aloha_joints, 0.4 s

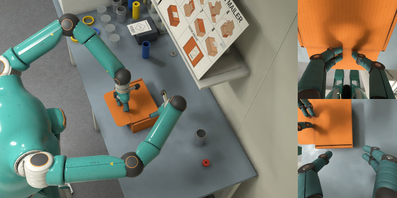R joints 91 45 -61 61 105 -85 35, 598 -113 144, -3 41 -91, 100 0 -4, 76, tips 0 -47 145, 12 46 146, -12 46 147. L joints 125 34 -112 90 -60 61 -24, 466 12 102, -1 0 -100, -1 -100 0, 21, tips 0 19 145, 12 -19 146, -12 -19 147. Torso joints 467. Base. Camera 117 -855 1662, 26 46 -85, 90 -43 4
[2.189, 0.601, -1.950, 1.573, -1.043, 1.070, -0.419, 0.17, 0.000, 0.019, 0.145, 0.012, -0.019, 0.146, -0.012, -0.019, 0.147, 1.595, 0.785, -1.056, 1.065, 1.830, -1.484, 0.617, 0.60, 0.000, -0.047, 0.145, 0.012, 0.046, 0.146, -0.012, 0.046, 0.147, 0.467, 0.000, 0.000, 0.000]

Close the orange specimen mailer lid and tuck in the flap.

[2.190, 0.601, -1.950, 1.573, -1.043, 1.071, -0.420, 0.17, 0.000, 0.019, 0.146, 0.012, -0.019, 0.146, -0.012, -0.019, 0.147, 1.489, 0.624, -0.934, 0.821, 2.031, -1.418, 0.842, 0.60, 0.000, -0.047, 0.145, 0.012, 0.045, 0.147, -0.012, 0.046, 0.146, 0.467, 0.000, 0.000, 0.000]
